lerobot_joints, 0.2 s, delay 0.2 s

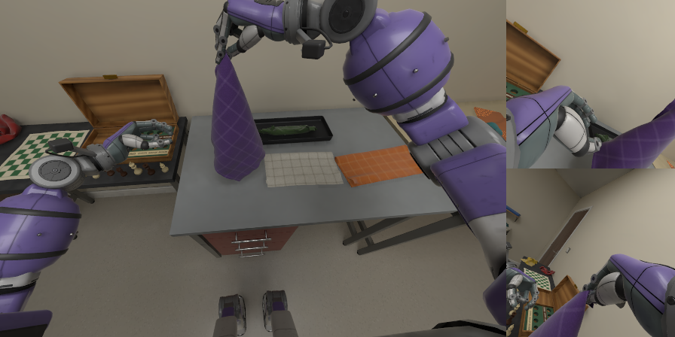R joints 80 36 -43 109 79 -48 -4, 520 19 1215, 29 55 -78, 37 69 63, 0, tips 15 48 124, 28 49 125, 6 52 126, -10 43 56. L joints 18 41 4 109 95 -42 30, 486 198 1042, 16 -95 -26, -99 -16 0, 26, tips 15 -26 124, 24 -67 125, 6 -67 125, -10 -40 66. Torso joints 486. Base. Head -5 55. Camera 129 -6 1367, 57 -5 -82, -9 -100 0
{"right_j1.pos": 79.9, "right_j2.pos": 36.1, "right_j3.pos": -42.5, "right_j4.pos": 109.0, "right_j5.pos": 79.0, "right_j6.pos": -48.0, "right_j7.pos": -3.6, "right_grip.pos": 0, "right_thumb_x.pos": 15.2, "right_thumb_y.pos": 47.5, "right_thumb_z.pos": 124.3, "right_index_x.pos": 27.6, "right_index_y.pos": 49.4, "right_index_z.pos": 125.5, "right_middle_x.pos": 6.5, "right_middle_y.pos": 52.1, "right_middle_z.pos": 125.8, "right_ring_x.pos": -9.9, "right_ring_y.pos": 42.8, "right_ring_z.pos": 56.1, "left_j1.pos": 17.6, "left_j2.pos": 41.3, "left_j3.pos": 3.6, "left_j4.pos": 108.9, "left_j5.pos": 94.6, "left_j6.pos": -42.0, "left_j7.pos": 30.1, "left_grip.pos": 27, "left_thumb_x.pos": 14.9, "left_thumb_y.pos": -26.2, "left_thumb_z.pos": 123.9, "left_index_x.pos": 23.9, "left_index_y.pos": -67.0, "left_index_z.pos": 125.0, "left_middle_x.pos": 6.1, "left_middle_y.pos": -66.9, "left_middle_z.pos": 124.9, "left_ring_x.pos": -9.8, "left_ring_y.pos": -40.4, "left_ring_z.pos": 65.6, "t1.pos": 485.9, "forward.pos": 0.0, "left.pos": 0.0, "turn_left.pos": 0.0, "pan.pos": -4.9, "tilt.pos": 54.9}

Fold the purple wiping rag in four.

{"right_j1.pos": 80.2, "right_j2.pos": 33.0, "right_j3.pos": -39.6, "right_j4.pos": 99.3, "right_j5.pos": 98.9, "right_j6.pos": -54.3, "right_j7.pos": -25.8, "right_grip.pos": 0, "right_thumb_x.pos": 18.4, "right_thumb_y.pos": 76.4, "right_thumb_z.pos": 109.8, "right_index_x.pos": 19.1, "right_index_y.pos": 35.3, "right_index_z.pos": 119.1, "right_middle_x.pos": 5.0, "right_middle_y.pos": 38.2, "right_middle_z.pos": 118.1, "right_ring_x.pos": -9.8, "right_ring_y.pos": 42.0, "right_ring_z.pos": 55.8, "left_j1.pos": 17.6, "left_j2.pos": 41.3, "left_j3.pos": 3.6, "left_j4.pos": 108.9, "left_j5.pos": 94.6, "left_j6.pos": -42.0, "left_j7.pos": 30.1, "left_grip.pos": 27, "left_thumb_x.pos": 15.0, "left_thumb_y.pos": -26.0, "left_thumb_z.pos": 124.0, "left_index_x.pos": 23.9, "left_index_y.pos": -66.6, "left_index_z.pos": 125.0, "left_middle_x.pos": 6.0, "left_middle_y.pos": -66.4, "left_middle_z.pos": 124.8, "left_ring_x.pos": -9.8, "left_ring_y.pos": -40.6, "left_ring_z.pos": 65.2, "t1.pos": 485.9, "forward.pos": 0.0, "left.pos": -0.2, "turn_left.pos": 0.0, "pan.pos": -4.9, "tilt.pos": 54.9}
